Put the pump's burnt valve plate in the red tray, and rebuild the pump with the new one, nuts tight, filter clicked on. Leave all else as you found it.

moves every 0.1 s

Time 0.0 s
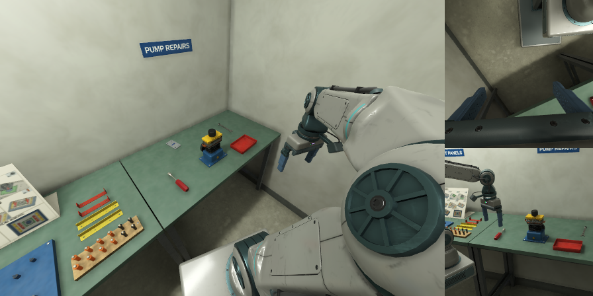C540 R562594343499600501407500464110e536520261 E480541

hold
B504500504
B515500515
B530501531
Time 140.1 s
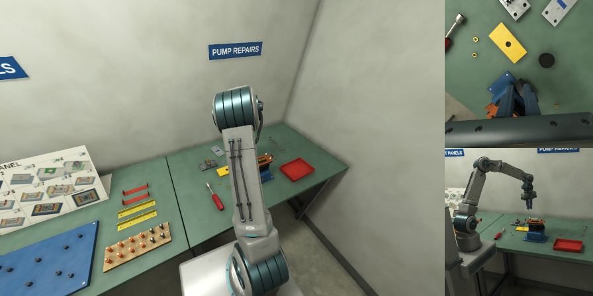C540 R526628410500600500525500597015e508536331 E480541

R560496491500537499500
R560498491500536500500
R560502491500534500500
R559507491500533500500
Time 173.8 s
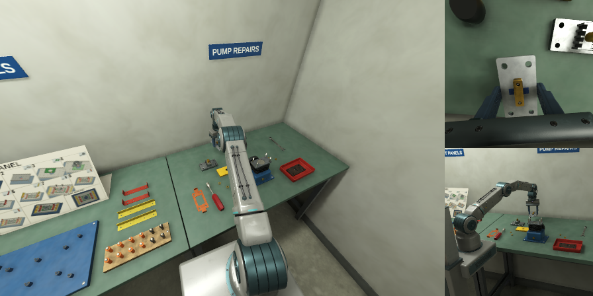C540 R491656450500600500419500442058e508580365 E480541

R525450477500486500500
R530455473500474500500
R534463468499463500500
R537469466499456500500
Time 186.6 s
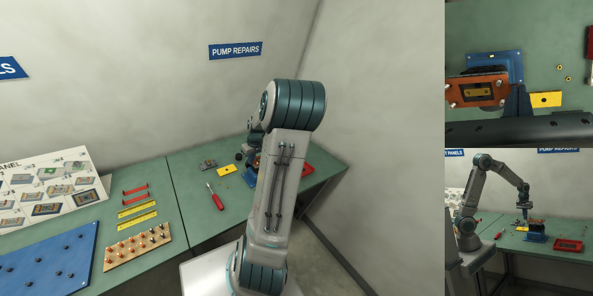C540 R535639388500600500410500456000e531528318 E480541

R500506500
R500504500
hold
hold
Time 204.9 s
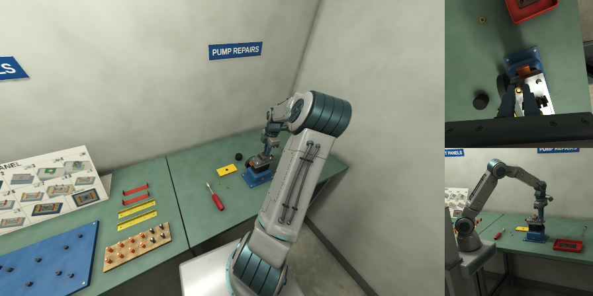C540 R559636405500600500509500400012e552538327 E480541

R500500500500563499500
R500500500500563500500
R500500500500563500500
R500500499500563499500
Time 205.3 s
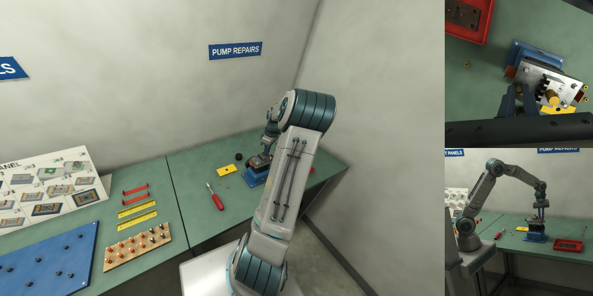C540 R559637405500600500429500430012e545537329 E480541

R500500499500563499500
R500500499500563500500
R500500499500562500500
R500500499500562500500
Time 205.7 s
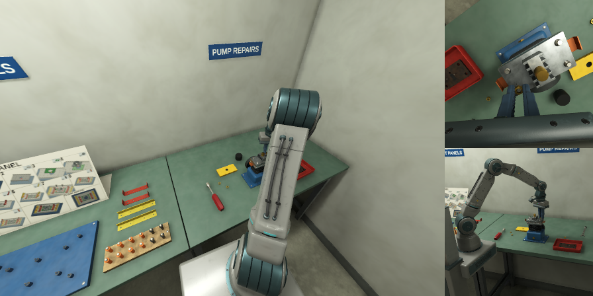C540 R559637405500600500400500509012e539536330 E480541

R500500499500563500500
R499500499500563499500
R499500499500563499500e488501504
R499500499500563500500
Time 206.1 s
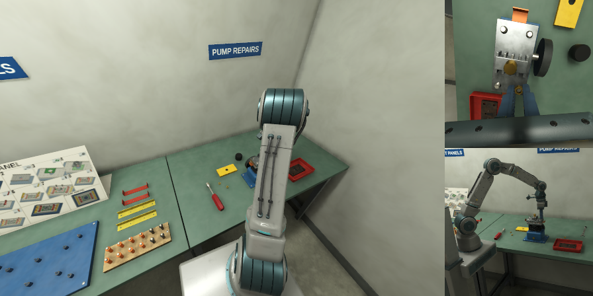C540 R559637405500600500443500582012e533536332 E480541

R499500499500563500500
R499500499500563500500
R499500499500563500500
R499500500500563499500
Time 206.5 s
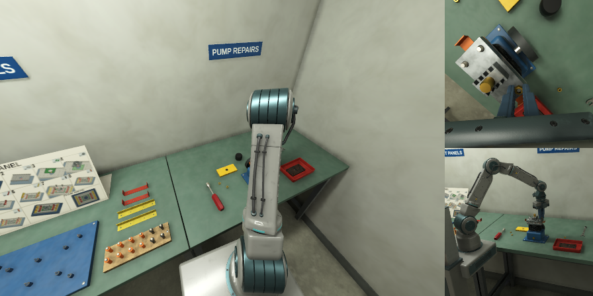C540 R559637405500600500527500596012e528537334 E480541

R499500500500562499500
R499500500501560499500
R499500500501549499500
R499500500501535500500
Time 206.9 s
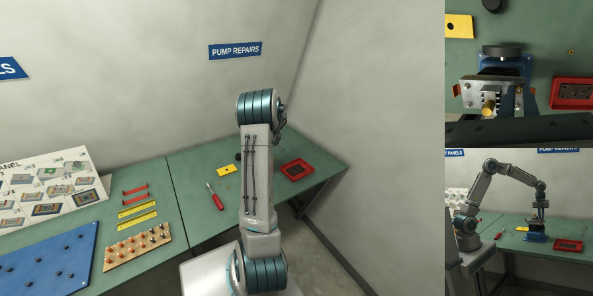C540 R559637405500600500586500551012e521539336 E480541

R499500500500518500500
R500500500500506500510
R500500501500501500509
R500500500500496500500
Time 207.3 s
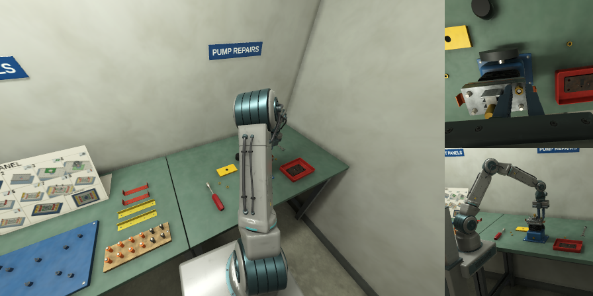C540 R559637405500600500591500542021e520539337 E480541

R500500500500475500500
R500500500500453500500
R501499500500440501500
R501500500499437501500
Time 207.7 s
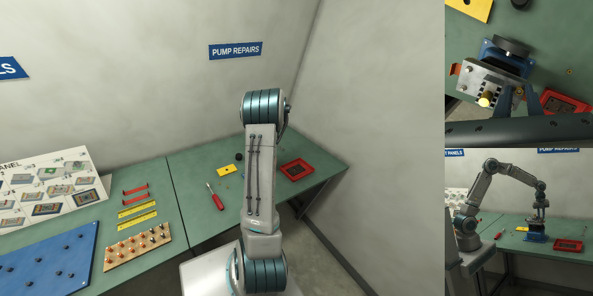C540 R559637405500600500547500588021e524538335 E480541

R500500500500437500500
R499500500500437500500
R500499500500437501500
R501500500499437501500
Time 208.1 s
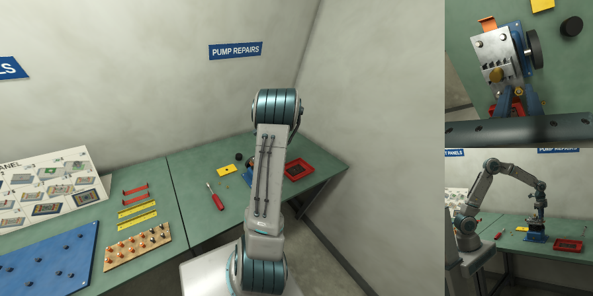C540 R559637405500600500462500593021e530537333 E480541

R501500500499437500500
R499499500500437500500
R499499500500437501500
R500500500500438501500
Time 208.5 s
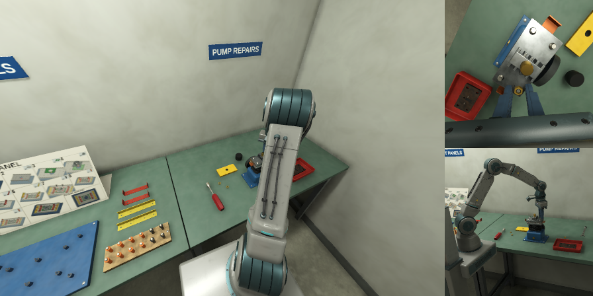C540 R559636405500600500405500530021e536536331 E480541

R501500500499437500500
R500500500500437500500
R500500500500437500500
R500500500500438501500
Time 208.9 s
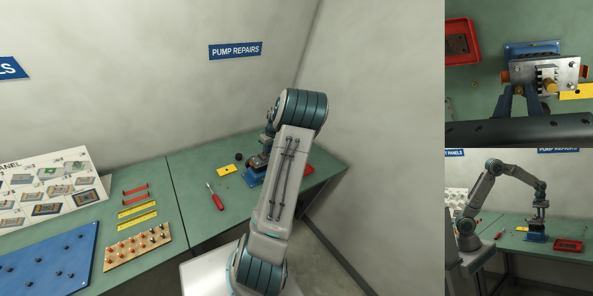C540 R559636405500600500416500446021e542536329 E480541

R500500500499437500500
R500500500500437500500e519502495
R500500500500437500500
R501499500500437501500
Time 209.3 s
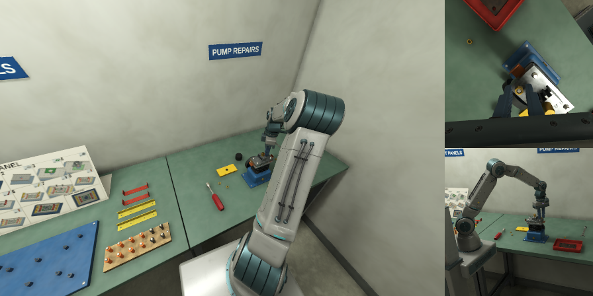C540 R559636405500600500487500401021e549537328 E480541

R500500500500437501500
R500500501500438500500
R500500500500439500500
R500499500500443500500
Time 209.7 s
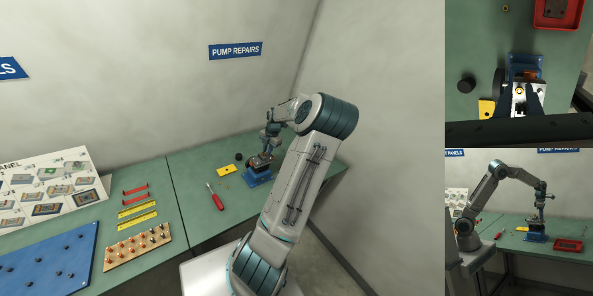C540 R559636405500600500567500426021e556539326 E480541

R500500500500463500500
R500500500500485500500
hold
hold
hold
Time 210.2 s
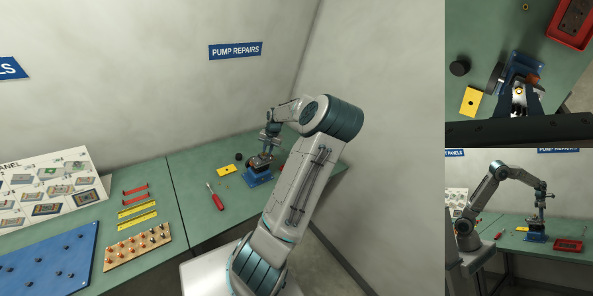C540 R559636405500600500582500443021e558539326 E480541

R500500500500500500479
hold
hold
hold
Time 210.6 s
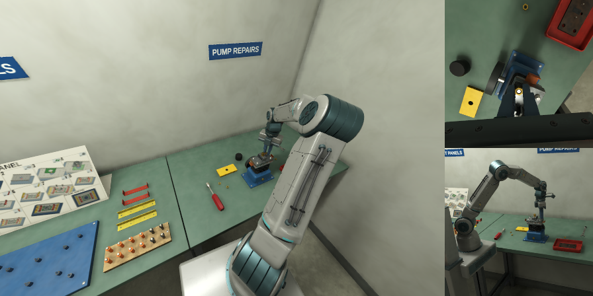C540 R559636405500600500582500443012e558539326 E480541

R499500500500513500500
R499500500500536500500
R499500500500555500500
R499500500500562500500
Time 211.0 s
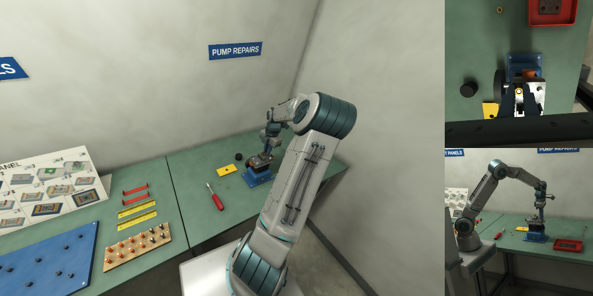C540 R559636405500600500542500409012e555538327 E480541

R499500500500563500500
R500500500500563499500
R500500501500563499500
R500500501500563499500
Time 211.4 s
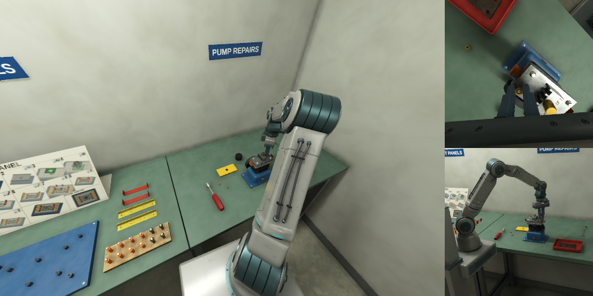C540 R559636405500600500457500410012e548537328 E480541

R500500501501563500500
R500500501501563499500
R500500501500563499500
R500500502500563499500
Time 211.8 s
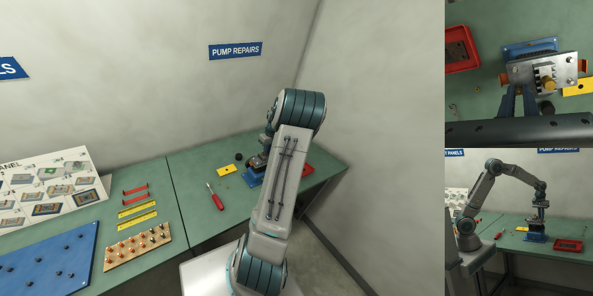C540 R559636405500600499403500476012e541536330 E480541

R500500502501563499500
R500500502501563499500e489500503
R501500502501563499500
R501500502501563499500
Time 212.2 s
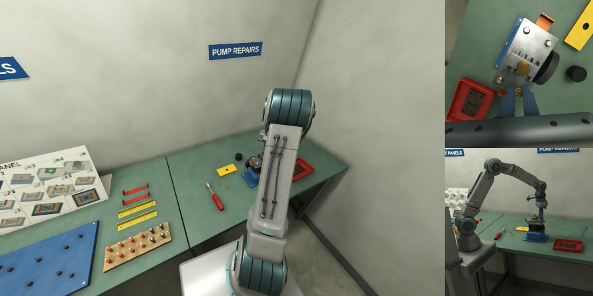C540 R559636405500600500419500559012e536536332 E480541

R501500502501563499500
R501500501501563499500
R501500501501563499500
R502500501500563499500
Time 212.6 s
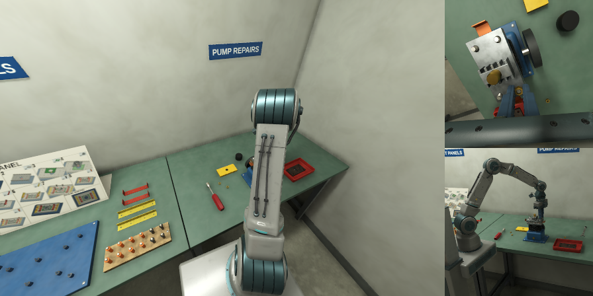C540 R559637405500600500494500600012e530537333 E480541

R502500501500563499500
R502500501500563499500
R502500500500562499500
R502500500500561498500
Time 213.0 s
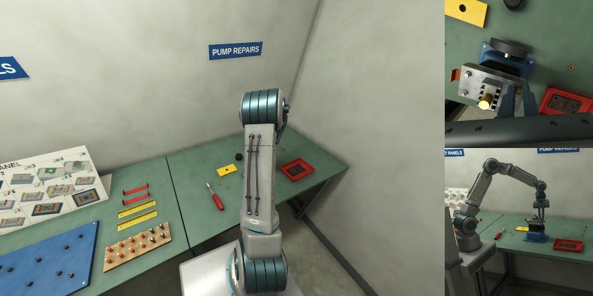C540 R559637405499600500572501569012e524538336 E480541

R501500500500548498500
R501500500500525499500
R501499500500507499510
R501499500500501500509
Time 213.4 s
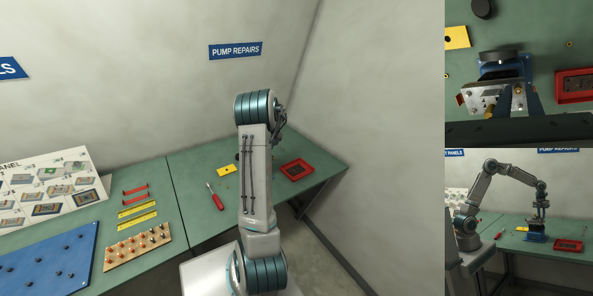C540 R559636405500600500591500542022e520540337 E480541

R500500500
hold
R500501499500486500500
R500500500500463500500
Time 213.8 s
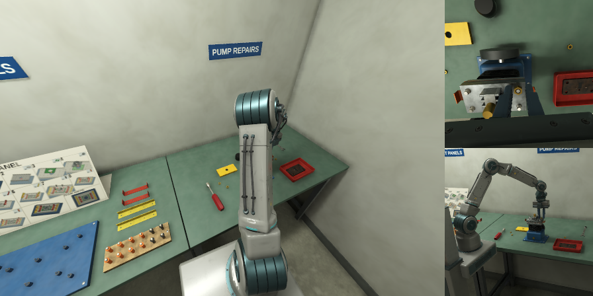C540 R559637405500600500585500553021e521540337 E480541

R500500500500445500500
R500500500500438500500
R500500499500437501500
R500499500500437501500
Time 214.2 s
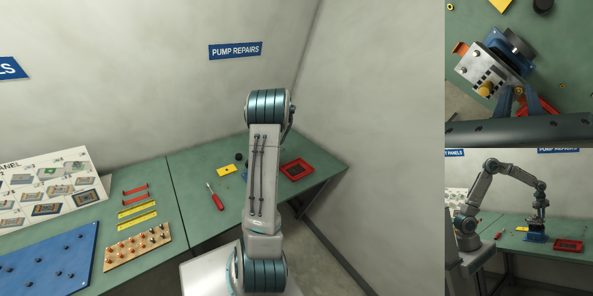C540 R559637405500600500516500599021e527538334 E480541

R500500500499437501500
R499500500499437500500
R500500500500437500500
R500500500500438501500
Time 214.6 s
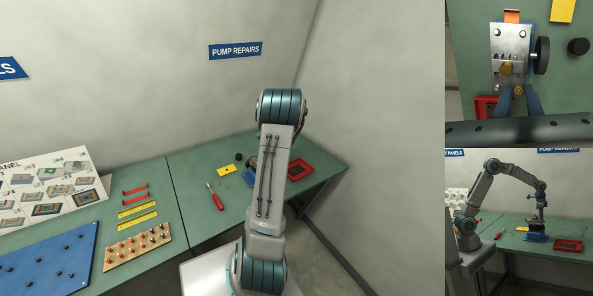C540 R559637405500600500434500575021e533537332 E480541

R500500500500438501500
R500500501500437500500
R500500500500437500500
R500500499499437500500
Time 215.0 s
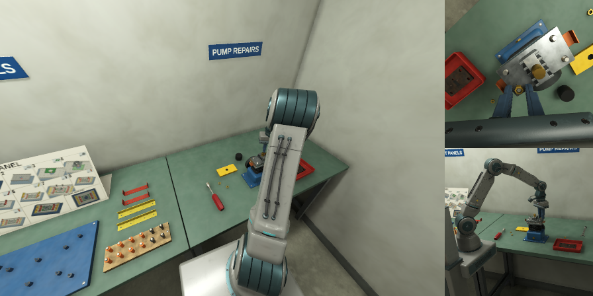C540 R559637405500600500400500498021e538536331 E480541

R500500500499437500500
R500500500500437501500e518501495
R500500500500437501500
R500500500500437500500
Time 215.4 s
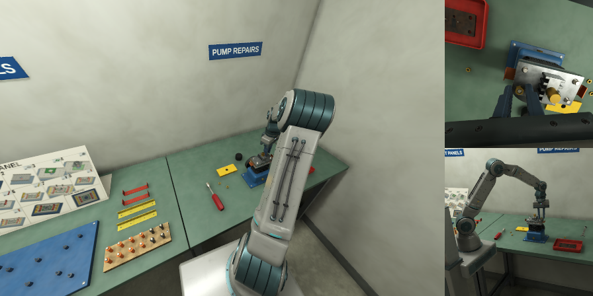C540 R559637405500600500438500422021e545537329 E480541

R499500500500437500500
R499500500500438500500
R501500499499438500500
R500500500499437500500
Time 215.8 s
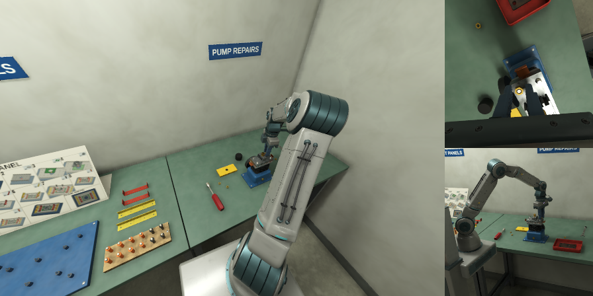C540 R559637405501600500520500402021e551538327 E480541

R499500500500438501500
R500500500500439501500
R501500500500452501500
R500500501500475500500
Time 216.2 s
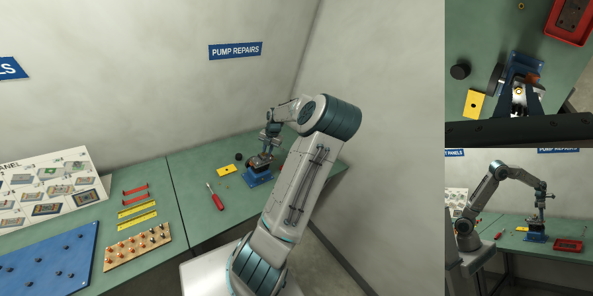C540 R559637405500600500581500441021e557539326 E480541

R499500501500493500500
R499499500
hold
hold
hold
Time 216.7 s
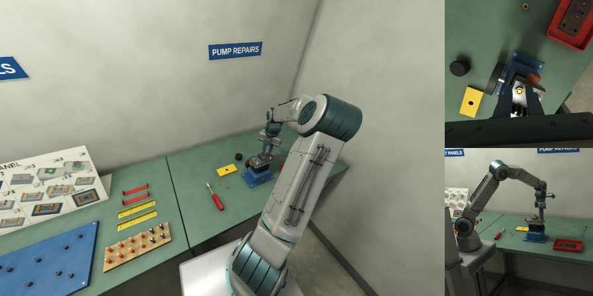C540 R559636405500600500582500443021e558539326 E480541

R500500500500500500479
hold
hold
hold
R500500500500513500500
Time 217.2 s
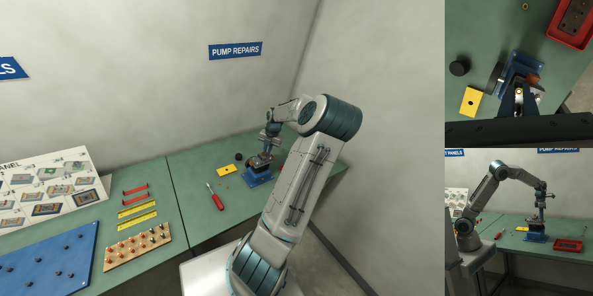C540 R559636405500600500582500443012e558539326 E480541

R500500500501536500500
R500500500500555500500
R499501500500562499500e486497503
R499501500500563499500
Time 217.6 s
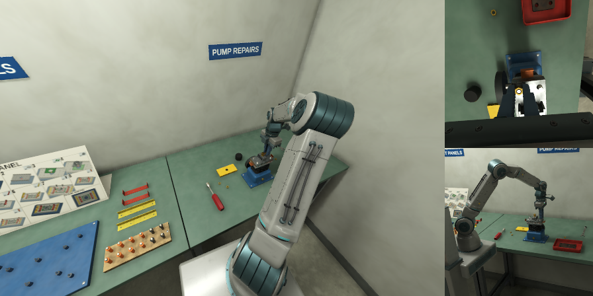C540 R559636405500600500531500405012e553538327 E480541

R499501500500563499500
R499501501500563500500
R499501501500562500500
R500501501500562500500
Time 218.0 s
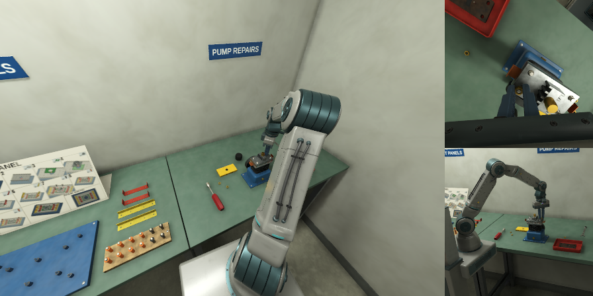C540 R559636405500600500447500415012e547537329 E480541

R500501501500563500500
R500501501500563499500
R500501502500563499500
R500501502500563499500
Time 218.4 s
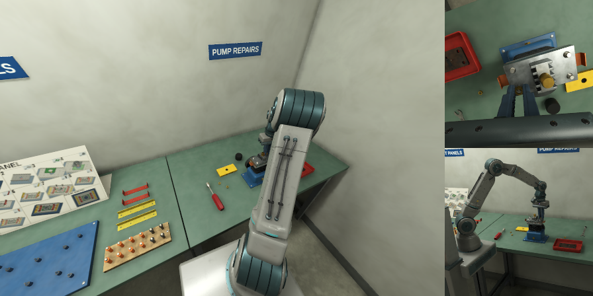C540 R559636405500600499401500486012e540536330 E480541

R500501502501563499500
R501501502501563499500
R501500502501563499500
R501500502501563499500
